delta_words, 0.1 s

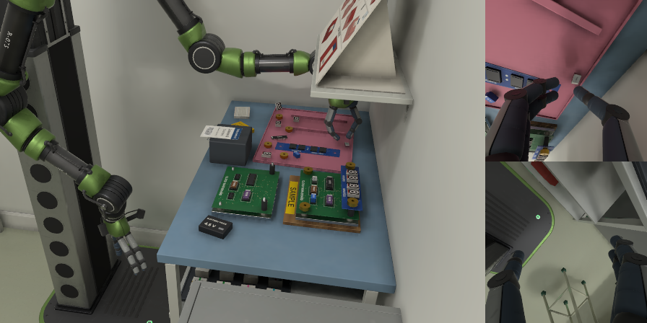R -307 901 973, 23 96 -17, 60 -28 -75, 126, tips 0 -75 146, 12 74 147, -12 74 147. L 322 655 1280, 6 97 -24, 100 -4 8, 22, tips 0 20 145, 12 -19 147, -12 -19 147. Base. Camera 1503, 1 51 86, 100 -2 0

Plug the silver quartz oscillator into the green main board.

R right 0 tipaway 0i500500500m500500500 L right 3 up 2 away 3 ccw 1 open 1t500500500i500500500m500499500
